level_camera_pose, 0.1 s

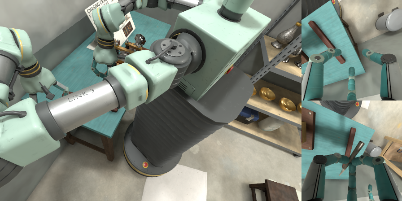R -109 514 434, -5 98 -20, -49 -20 -85, 5, tips 0 -16 132, 6 5 132, -5 5 133. L -282 522 304, 6 100 -2, -26 0 -97, 60, tips 0 38 146, 33 -19 147, -33 -19 147. Base. Camera 1522, 15 83 54, 98 -18 0
R473628359495598480451480415005t500500500i500500500m500500500 L430631326506600498474500403060t500500500i500500500m500500500 B500500500

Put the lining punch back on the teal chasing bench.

R474630367501600495457496410000t500508496i493494494m508493492 Li499500500
